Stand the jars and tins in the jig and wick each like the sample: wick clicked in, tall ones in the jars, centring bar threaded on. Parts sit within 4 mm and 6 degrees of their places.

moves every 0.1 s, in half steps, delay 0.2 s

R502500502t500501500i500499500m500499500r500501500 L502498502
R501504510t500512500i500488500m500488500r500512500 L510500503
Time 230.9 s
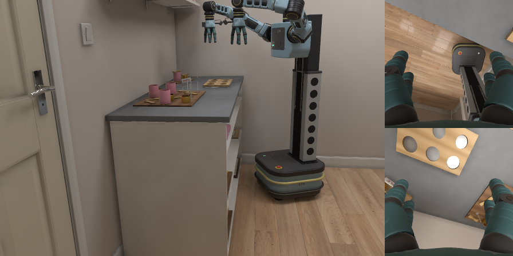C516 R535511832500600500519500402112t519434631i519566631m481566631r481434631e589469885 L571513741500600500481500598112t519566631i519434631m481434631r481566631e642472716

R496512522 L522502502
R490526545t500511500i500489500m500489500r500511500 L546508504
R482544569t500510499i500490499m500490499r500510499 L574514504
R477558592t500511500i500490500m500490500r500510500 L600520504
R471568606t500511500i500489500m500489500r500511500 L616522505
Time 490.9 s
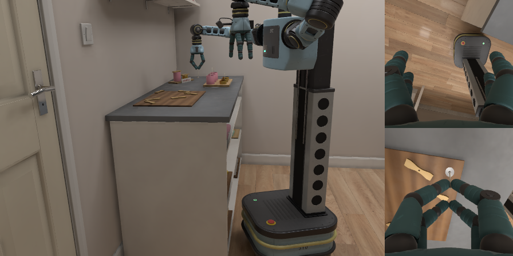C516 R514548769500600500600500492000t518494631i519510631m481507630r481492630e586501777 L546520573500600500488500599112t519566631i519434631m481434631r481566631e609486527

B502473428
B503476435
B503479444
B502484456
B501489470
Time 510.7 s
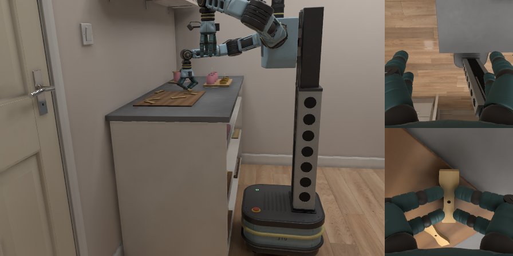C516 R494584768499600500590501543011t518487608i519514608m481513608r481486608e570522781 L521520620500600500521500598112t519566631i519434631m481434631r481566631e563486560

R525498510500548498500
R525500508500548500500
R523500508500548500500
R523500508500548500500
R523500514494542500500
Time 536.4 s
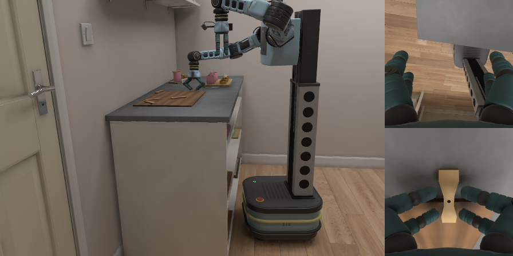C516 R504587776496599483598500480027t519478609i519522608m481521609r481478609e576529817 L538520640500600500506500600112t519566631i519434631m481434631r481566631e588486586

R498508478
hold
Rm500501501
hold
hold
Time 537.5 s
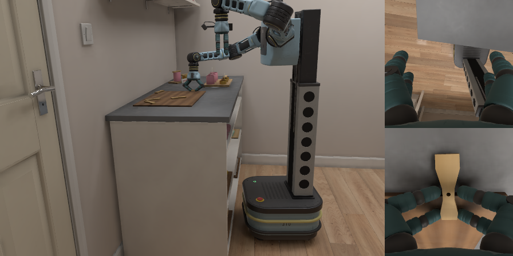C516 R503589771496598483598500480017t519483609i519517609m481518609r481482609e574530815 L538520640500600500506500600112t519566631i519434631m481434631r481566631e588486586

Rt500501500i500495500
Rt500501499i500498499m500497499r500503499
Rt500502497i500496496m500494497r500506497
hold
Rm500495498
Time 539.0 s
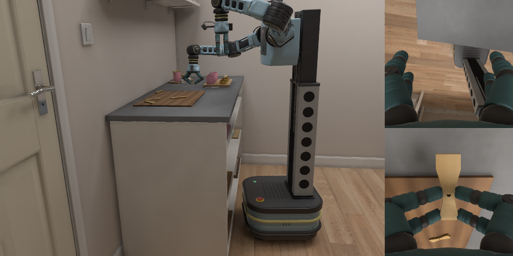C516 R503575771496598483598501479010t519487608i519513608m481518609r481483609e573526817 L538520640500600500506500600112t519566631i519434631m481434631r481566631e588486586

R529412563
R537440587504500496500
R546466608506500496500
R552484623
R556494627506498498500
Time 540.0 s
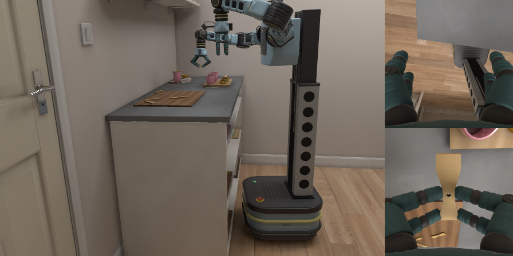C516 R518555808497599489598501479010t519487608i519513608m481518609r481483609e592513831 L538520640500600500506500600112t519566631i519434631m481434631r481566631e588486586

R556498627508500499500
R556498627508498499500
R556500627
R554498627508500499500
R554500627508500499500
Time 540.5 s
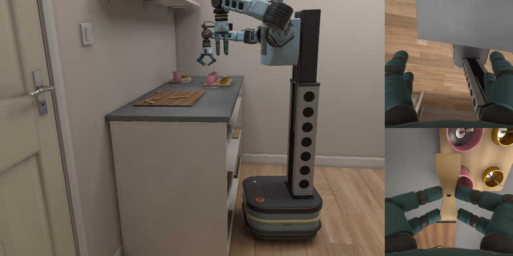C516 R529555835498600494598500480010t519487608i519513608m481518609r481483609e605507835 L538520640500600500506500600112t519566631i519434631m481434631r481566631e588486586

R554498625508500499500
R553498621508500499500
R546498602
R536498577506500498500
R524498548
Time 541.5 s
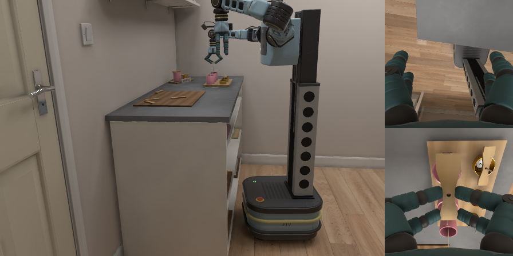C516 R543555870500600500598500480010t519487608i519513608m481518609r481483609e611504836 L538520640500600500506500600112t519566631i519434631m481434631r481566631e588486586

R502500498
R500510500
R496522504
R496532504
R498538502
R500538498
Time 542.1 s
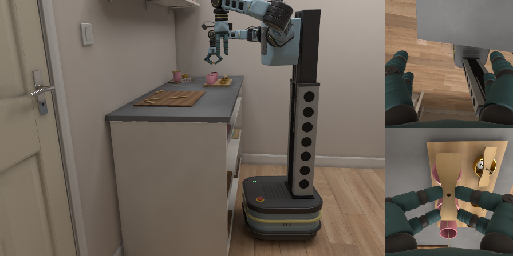C516 R543556870500600500598500480010t519487609i519513609m481517609r481482609e611504836 L538520640500600500506500600112t519566631i519434631m481434631r481566631e588486586

R502538498
R502542498
R502550498
R502548498
R502536498
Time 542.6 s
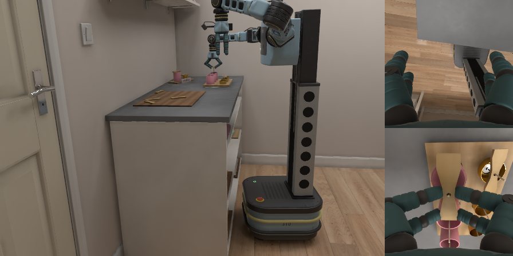C516 R542564870500600500598500480010t519487609i519513609m481517609r481482609e610506835 L538520640500600500506500600112t519566631i519434631m481434631r481566631e588486586

R502520498
hold
hold
hold
Ri500498499m500497498r500504498
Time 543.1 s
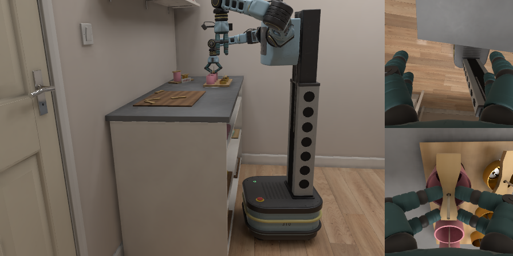C516 R542572870500600500598500480010t519487609i519513609m481517609r481482609e610507835 L538520640500600500506500600112t519566631i519434631m481434631r481566631e588486586

Rt500501500i500499500m500499500r500501500
Rt500499500i500501500m500501500r500499500
Rt500496500i500503500m500503500r500497500
Rt500494500i500505500m500505500r500495500
hold
Rt500496500i500504500m500501500r500499500
Rm500499500r500501500
Rm500498500
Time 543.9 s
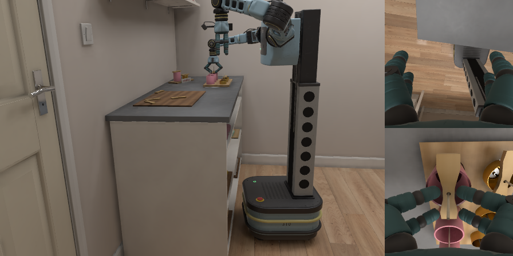C516 R542572870500600500598500480020t519482610i519518609m481522609r481478609e610507835 L538520640500600500506500600112t519566631i519434631m481434631r481566631e588486586

Ri500501500
R502496500
R502486500
R502472498
R502444498
R502422498
R500416498500502500500
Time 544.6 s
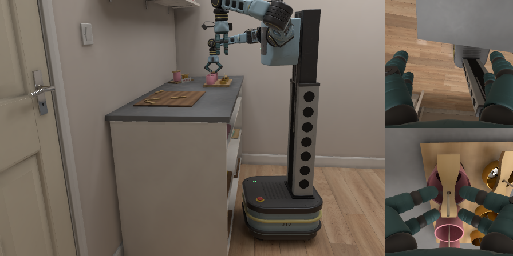C516 R542571871500600500598500480024t519480610i519520609m481520609r481479609e610506835 L538520640500600500506500600112t519566631i519434631m481434631r481566631e588486586

R498426496500506500500
R490452495500516500500
R483474493500526500500
R473490490500536498500
R467496489500544500500
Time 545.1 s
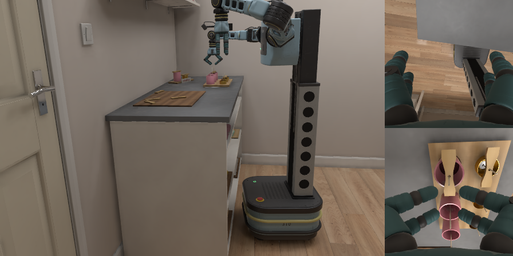C516 R542557870499600500598501479025t519480610i519520609m481520609r481479609e610505835 L538520640500600500506500600112t519566631i519434631m481434631r481566631e588486586

R465498489500548500500
R463498489500550500500
R463498487500550500500
R463498487500550500500
R463498487502550500500
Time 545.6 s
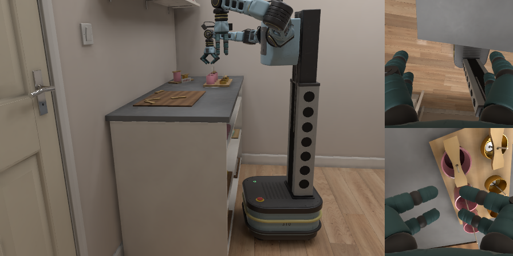C516 R535555869500600500586500449025t519480610i519520609m481520609r481479609e603508834 L538520640500600500506500600112t519566631i519434631m481434631r481566631e588486586

R465498487502550500500
R465498489502548500500e461502489
R467498489500546500500
R473498490500536500500
R483498493500526500500
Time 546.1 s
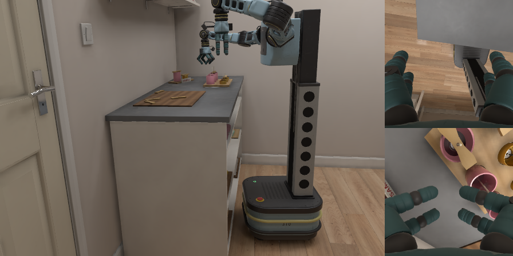C516 R527555866500600500563500422025t519480610i519520609m481520609r481479609e595510832 L538520640500600500506500600112t519566631i519434631m481434631r481566631e588486586

R490498495502516502500
hold
R500498498
R502498498500500500500
hold
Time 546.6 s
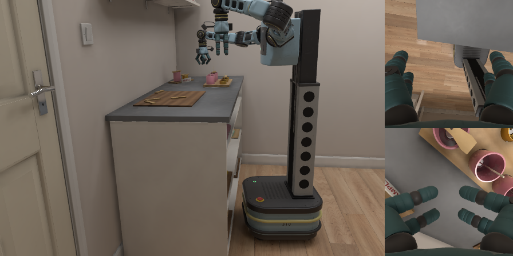C516 R523555865500600500548500412025t519480610i519520609m481520609r481479609e591510831 L537520640500600500506500600112t519566631i519434631m481434631r481566631e588486586

hold
hold
B500500503
B500500512
B500500526
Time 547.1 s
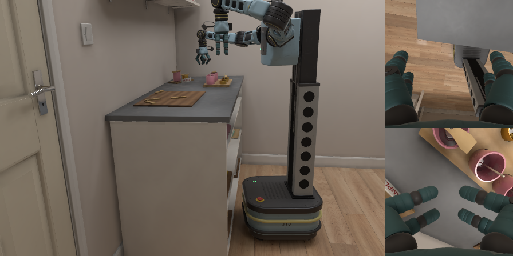C516 R523555865500600500547500412025t519480610i519520609m481520609r481479609e591510831 L538520640500600500506500600112t519566631i519434631m481434631r481566631e588486586

B501500540
B501500551
B501501561
R502498498 B501501570
B502501576
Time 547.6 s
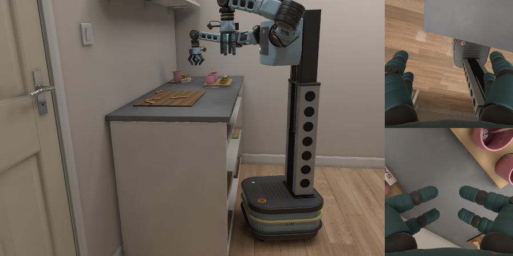C516 R509555856500600500555500416025t519480610i519520609m481520609r481479609e577510826 L544520633500600500497500600112t519566631i519434631m481434631r481566631e600486582

B502500578
B501500578
B501501576
B501501572
B501501564
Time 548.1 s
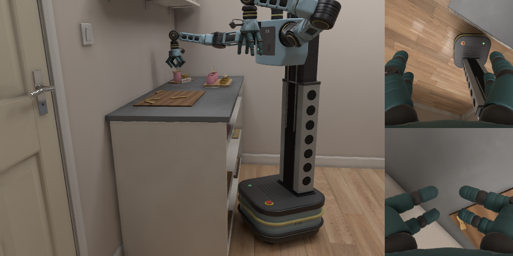C516 R471555815500600500576500435025t519480610i519520609m481520609r481479609e547510808 L567520611500600500469500595112t519566631i519434631m481434631r481566631e634486579

B501500554
B501500542
B501500530
B500500516
hold
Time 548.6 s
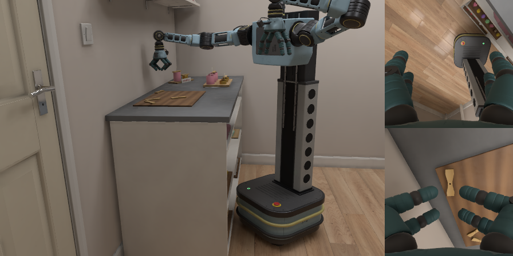C516 R451555778500600500588500453025t519480610i519520609m481520609r481479609e527510787 L589520599500600500449500586112t519566631i519434631m481434631r481566631e661486582

hold
hold
hold
hold
hold
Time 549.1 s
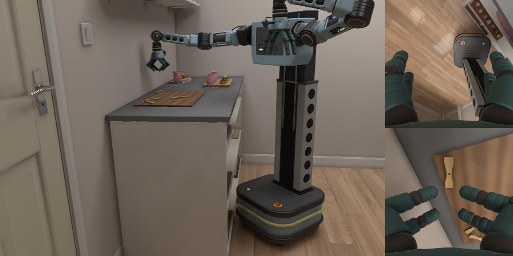C516 R449555773500600500590500456025t519480610i519520609m481520609r481479609e525510785 L592520599500600500447500585112t519566631i519434631m481434631r481566631e664486583

hold
R502510500r500501500
R502524498
R502552496
R502576496
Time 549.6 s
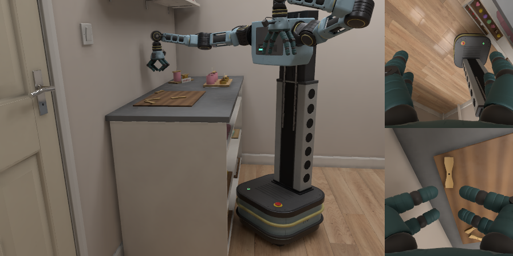C516 R449555773500600500590500456025t519480610i519520609m481520609r481479609e525511785 L592520598500600500447500585112t519566631i519434631m481434631r481566631e664486583

R502598496
R502610498
R502610498
R502602498
R502580498
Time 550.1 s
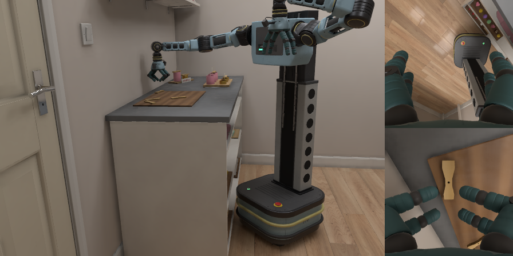C516 R449573772500600500590500456025t519480610i519520609m481520609r481480609e525515784 L592520598500600500447500585112t519566631i519434631m481434631r481566631e664486583

R502556500
R502530500
hold
hold
hold
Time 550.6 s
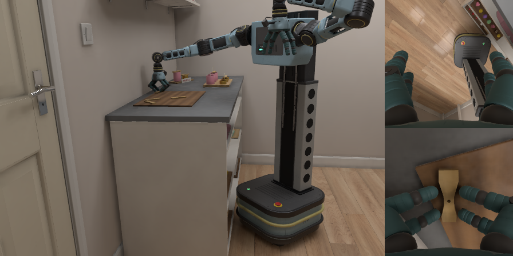C516 R449587772500600500590500456025t519480610i519520609m481520609r481480609e524520781 L592520598500600500447500585112t519566631i519434631m481434631r481566631e664486583

hold
Rt500505500i500495500m500495500r500505500
hold
Rt500505500i500495500m500495500r500505500
Rt500501499i500499499m500499499r500501499
Rt500503497i500495497m500496497r500505497
Rt500503498
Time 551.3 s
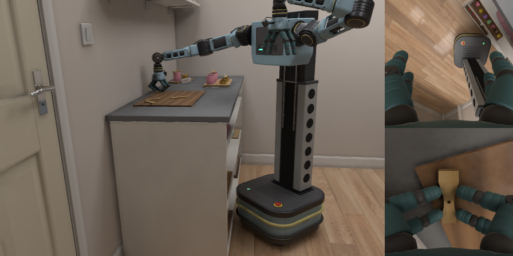C516 R449587772500600500590500456015t519485609i519516609m481516609r481485609e524520781 L592520598500600500447500585112t519566631i519434631m481434631r481566631e664486583

Rm500496498
hold
Rt500502499i500497498r500503498
R502496500t500503499i500496498m500496498r500504498
R504490500r500505497
R506482502t500503498i500495497m500495497
R515480507500494500500t500504497i500494496m500494496r500506496
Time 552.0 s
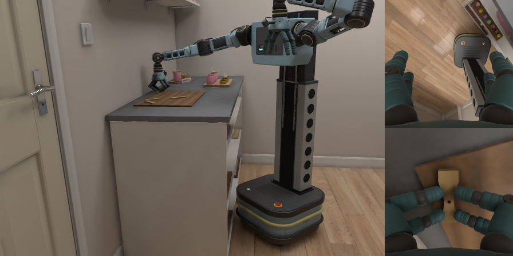C516 R449587772500600500590500456011t519486608i519514608m481514608r481487608e524520781 L592520598500600500447500585112t519566631i519434631m481434631r481566631e664486583

R529484516500486500500i500493496m500493496
R546490526500476500500
R565494537500468500500i500494496
R571498544494466502500m500494497
R560500547484472503500r500505497
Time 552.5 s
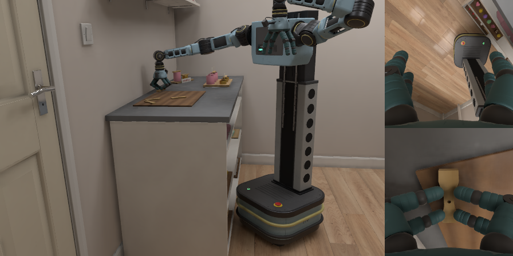C516 R451585774500600500591500460011t519486608i519514608m481514608r481487608e528518787 L592520598500600500447500585112t519566631i519434631m481434631r481566631e664486583

R543502544476482504500t500503498
R525504538473492506500
R512508529477496506500
R507512519
R503514508492500501500
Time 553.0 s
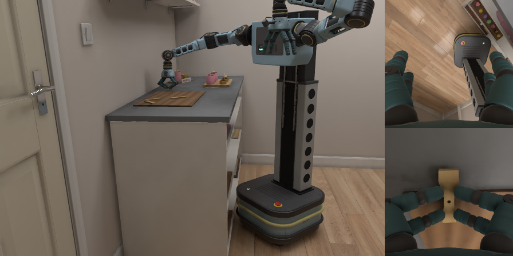C516 R463585783498599490598500478011t519487608i519514608m481514608r481487608e537510799 L592520598500600500447500585112t519566631i519434631m481434631r481566631e664486583

hold
hold
hold
hold
Rt500502499i500497498m500497498r500503498
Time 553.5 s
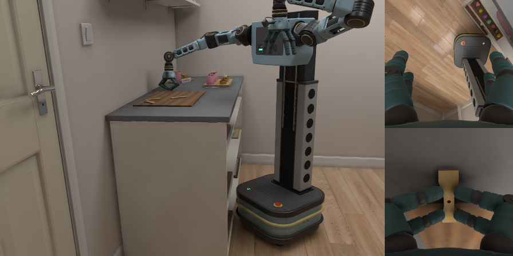C516 R463588785496599483598500478011t519486608i519514608m481514608r481487608e538509800 L592520598500600500447500585112t519566631i519434631m481434631r481566631e664486583

Rt500501500i500501500m500501500r500501500
Rt500498500i500502500m500502500r500498500
Rt500495500i500504500m500505500r500495500
Rt500492500i500507500m500507500r500492500
Rt500494501i500506501r500493501
Rt500496501m500504501
hold
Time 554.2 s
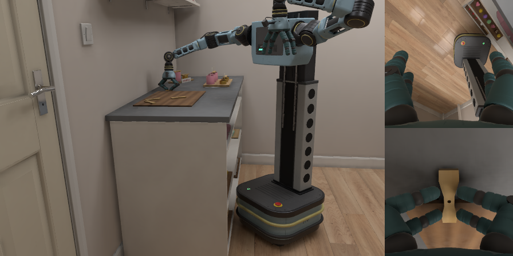C516 R463588785496599483598500478022t519481608i519518608m481519608r481482608e538509800 L592520598500600500447500585112t519566631i519434631m481434631r481566631e664486583

R502500496i500502500
R499502488i500501500r500499500
R498506480
R496508474
R498508476
hold
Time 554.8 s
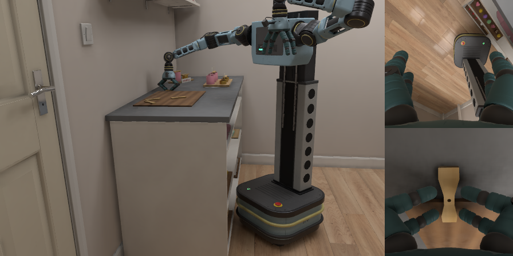C516 R463588784496599484598500478027t519478609i519522609m481522609r481478609e538510799 L592520598500600500447500585112t519566631i519434631m481434631r481566631e664486583

hold
Rm500501500
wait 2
Rt500505500i500495500m500496500r500505500
hold
Rt500505500i500495500
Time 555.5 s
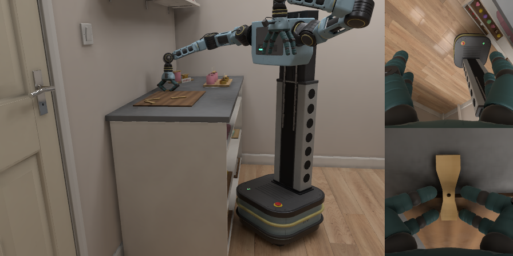C516 R462589781496599483598500478027t519478609i519522609m481521609r481478609e537511799 L592520598500600500447500585112t519566631i519434631m481434631r481566631e664486583

Rt500505500i500495500m500496500
Rt500505500i500495500m500501500r500499500
Rt500505500i500495500
Rt500501500i500495500m500501500
Rt500500499i500499499m500497499r500503499
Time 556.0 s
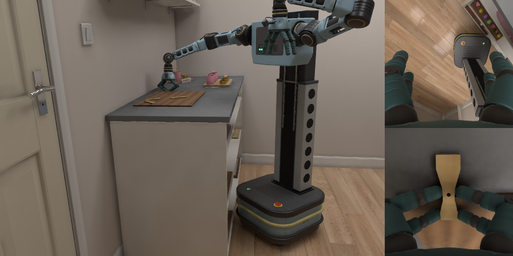C516 R463589781496599483598500478013t519486609i519515609m481518609r481482609e537511799 L592520598500600500447500585112t519566631i519434631m481434631r481566631e664486583

Rt500502498i500497497m500494498r500505498
hold
Rm500496498
hold
R502494500
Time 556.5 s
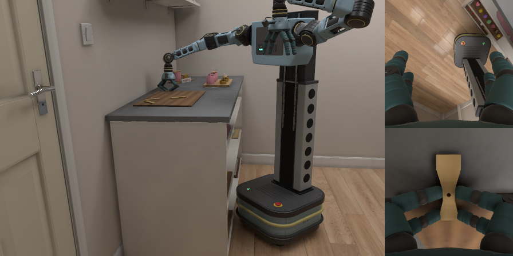C516 R463589781496599484598500478010t519487609i519513609m481518608r481482608e537511799 L592520598500600500447500585112t519566631i519434631m481434631r481566631e664486583

R502486500
R502468500
R502446500
R502418500
R502392498
R504376502500498500500
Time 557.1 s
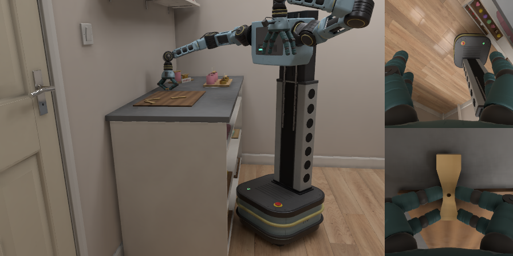C516 R462585781496599484598500478010t519487609i519513608m481517608r481482608e538509799 L592520598500600500447500585112t519566631i519434631m481434631r481566631e664486583

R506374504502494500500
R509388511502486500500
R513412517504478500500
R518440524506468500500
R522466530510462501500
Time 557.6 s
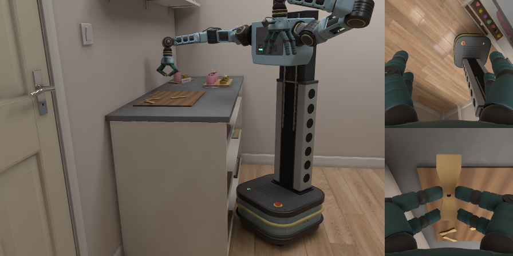C516 R463562781496599484598501481010t519487609i519513608m481517608r481482608e541503802 L592520598500600500447500585112t519566631i519434631m481434631r481566631e664486583

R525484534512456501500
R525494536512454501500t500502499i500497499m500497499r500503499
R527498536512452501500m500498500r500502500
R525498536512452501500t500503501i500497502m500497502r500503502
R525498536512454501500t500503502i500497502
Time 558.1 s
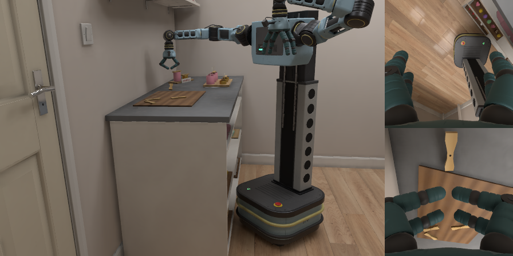C516 R467555787499599490600502508006t519489607i519511607m481514607r481486607e543499804 L592520598500600500447500585112t519566631i519434631m481434631r481566631e664486583

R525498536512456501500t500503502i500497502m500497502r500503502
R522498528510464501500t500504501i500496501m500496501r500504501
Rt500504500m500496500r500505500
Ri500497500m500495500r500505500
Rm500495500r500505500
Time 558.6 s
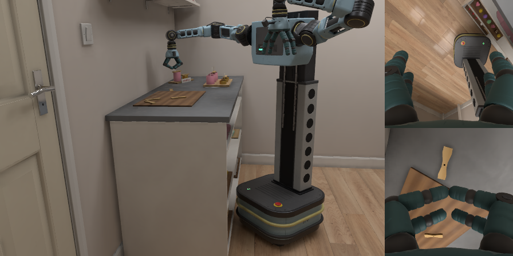C516 R471555795500600498592501539000t519493609i519507609m481511609r481489609e547494806 L592520598500600500447500585112t519566631i519434631m481434631r481566631e664486583

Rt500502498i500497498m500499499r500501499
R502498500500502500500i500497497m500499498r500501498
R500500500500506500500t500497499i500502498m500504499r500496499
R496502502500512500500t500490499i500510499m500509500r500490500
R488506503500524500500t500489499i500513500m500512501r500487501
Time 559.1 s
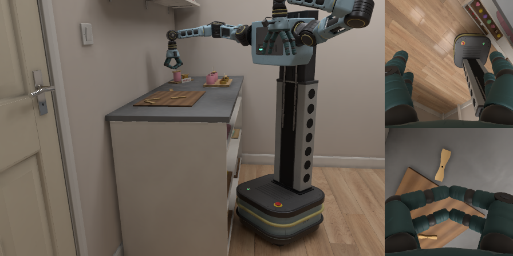C516 R472555796500600499591501542000t519494610i519507610m481507608r481493609e548494806 L592520598500600500447500585112t519566631i519434631m481434631r481566631e664486583

R482508505502534500500t500489500m500510501
R478510504502540500500
R478508502502538500500m500503500
R484506503502532500500
R490504501502522500500
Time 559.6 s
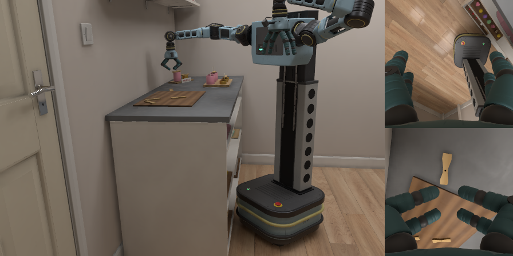C516 R468556796500600500597500524022t519481609i519519609m481519609r481480609e545497805 L592520598500600500447500585112t519566631i519434631m481434631r481566631e664486583

hold
R500500500
hold
hold
R502508500
R502524500
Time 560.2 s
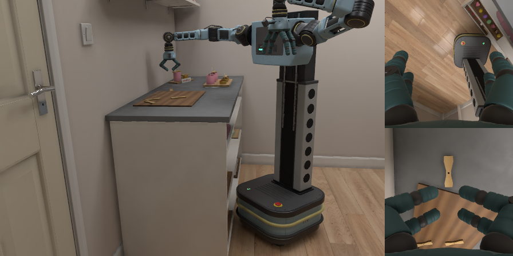C516 R466557797500600500599500511024t519480609i519520609m481520609r481480610e542500803 L592520598500600500447500585112t519566631i519434631m481434631r481566631e664486583

R502550500
R502574500
R504596500
R504610498
R504610498
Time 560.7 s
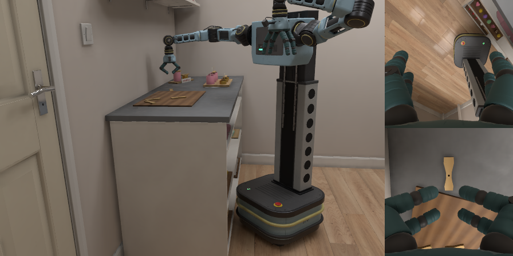C516 R466564797500600501599500512024t519480609i519520609m481520609r481480610e542501803 L592520598500600500447500585112t519566631i519434631m481434631r481566631e664486583

R502602500
R502580500
R502556500
hold
R504512500
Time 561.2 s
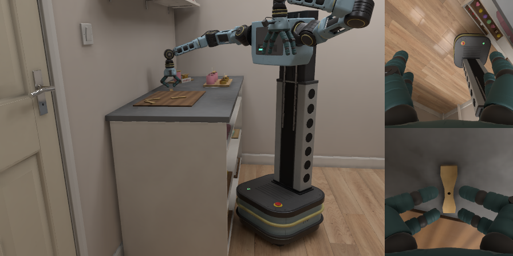C516 R466586797501600500599499512024t519480609i519520609m481520609r481480610e539508801 L592520598500600500447500585112t519566631i519434631m481434631r481566631e664486583

hold
hold
hold
Rt500505500i500495500m500495500r500505500
hold
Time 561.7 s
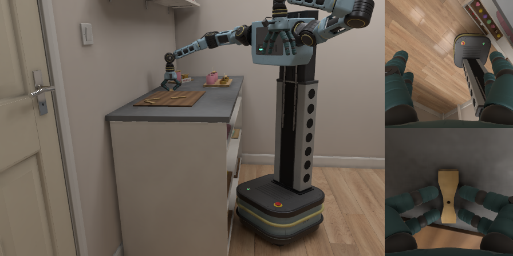C516 R466590797500600500599500512024t519480609i519520609m481520609r481480610e538509800 L592520598500600500447500585112t519566631i519434631m481434631r481566631e664486583

Rt500505500i500495500m500495500r500505500
Rt500501499i500498499m500498499r500502499
Rt500503498i500495497m500496497r500505497
hold
Rm500496498
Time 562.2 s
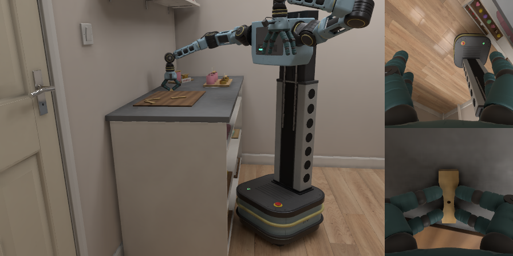C516 R466590797500600501599500512014t519485609i519515609m481515609r481485609e538509800 L592520598500600500447500585112t519566631i519434631m481434631r481566631e664486583

Rt500502499
Rt500503499i500496498m500496498r500504498
R502496500i500495498m500495498
R502494500t500503498i500494497m500495497r500505497
R502484500t500504498i500494496m500494497
R502474498500502500500t500504497i500493495m500494496r500506496
R500470494500504500500i500494496r500506497
R499472488500510500500t500504498r500505497
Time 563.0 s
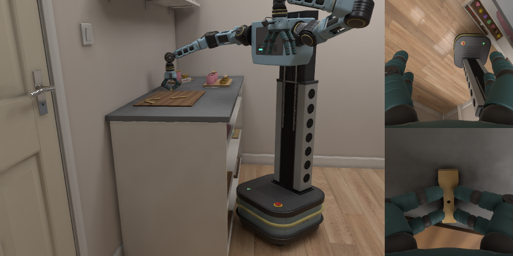C516 R466588797500600501599500512011t519486608i519513609m481514608r481487608e539509800 L592520598500600500447500585112t519566631i519434631m481434631r481566631e664486583

R496482476500520500500m500495497
R493490465500528500500
R490496453498536500500i500495496
R490498449498540502500t500503498
R492500455490536503500
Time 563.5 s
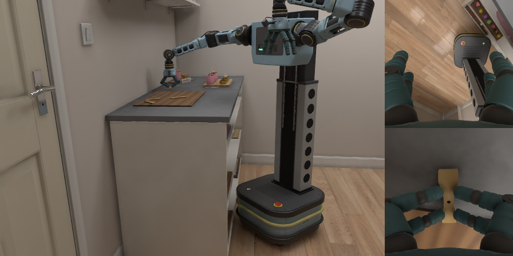C516 R465584793500600501600500500011t519486608i519513609m481514608r481487608e539508800 L592520598500600500447500585112t519566631i519434631m481434631r481566631e664486583

R495502467480526504500i500495497r500504498
R499504484474516504500
R500506496473508506500
R502510500482502505500
R502514500490500503500m500496498
